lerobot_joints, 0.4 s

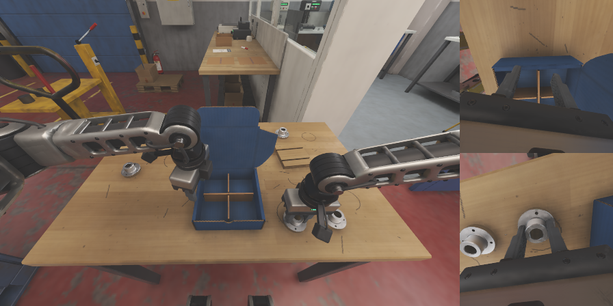R joints 99 51 -126 132 -106 65 -98, 300 -190 26, 0 0 -100, -1 100 0, 34. L joints 77 33 -83 120 -104 97 -18, 355 91 100, 6 4 -100, 97 -23 5, 54. Torso joints 440. Base. Head 0 45. Camera 121 0 466, 71 0 -71, 0 -100 0
{"right_j1.pos": 98.5, "right_j2.pos": 51.1, "right_j3.pos": -126.0, "right_j4.pos": 131.9, "right_j5.pos": -106.2, "right_j6.pos": 64.8, "right_j7.pos": -98.1, "right_grip.pos": 31, "left_j1.pos": 76.7, "left_j2.pos": 33.0, "left_j3.pos": -83.3, "left_j4.pos": 120.3, "left_j5.pos": -103.7, "left_j6.pos": 97.1, "left_j7.pos": -17.7, "left_grip.pos": 49, "t1.pos": 440.4, "forward.pos": 0.0, "left.pos": 0.0, "turn_left.pos": 0.0, "pan.pos": 0.0, "tilt.pos": 44.9}

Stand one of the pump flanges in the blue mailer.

{"right_j1.pos": 104.4, "right_j2.pos": 50.1, "right_j3.pos": -120.6, "right_j4.pos": 134.3, "right_j5.pos": -96.9, "right_j6.pos": 69.7, "right_j7.pos": -97.8, "right_grip.pos": 22, "left_j1.pos": 76.9, "left_j2.pos": 51.2, "left_j3.pos": -85.0, "left_j4.pos": 125.3, "left_j5.pos": -107.4, "left_j6.pos": 93.4, "left_j7.pos": -45.6, "left_grip.pos": 54, "t1.pos": 440.5, "forward.pos": -0.1, "left.pos": 0.0, "turn_left.pos": 0.0, "pan.pos": 0.1, "tilt.pos": 44.9}
